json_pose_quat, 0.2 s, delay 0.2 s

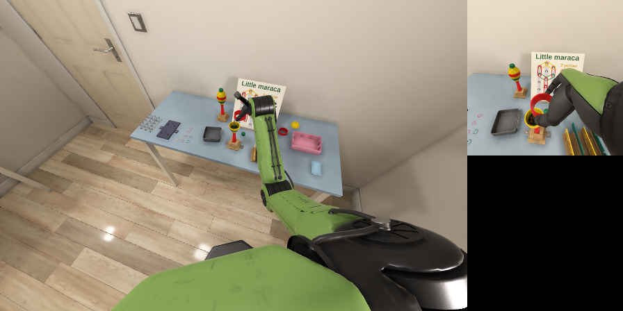R 662 -164 240, 35 42 -84, 77 -64 0, 33, tips 15 14 124, 15 79 126, 6 45 63, -10 43 56. Base. Head -12 55. Camera 121 -15 713, 56 -12 -82, -21 -98 0
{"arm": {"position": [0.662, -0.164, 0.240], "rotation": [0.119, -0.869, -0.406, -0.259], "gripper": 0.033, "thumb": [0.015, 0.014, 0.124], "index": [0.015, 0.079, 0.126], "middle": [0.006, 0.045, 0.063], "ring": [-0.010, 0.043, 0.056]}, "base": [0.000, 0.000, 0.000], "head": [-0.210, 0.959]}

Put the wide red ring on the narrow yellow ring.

{"arm": {"position": [0.671, -0.150, 0.239], "rotation": [0.123, -0.861, -0.421, -0.256], "gripper": 0.018, "thumb": [0.016, 0.026, 0.123], "index": [0.016, 0.067, 0.124]}}
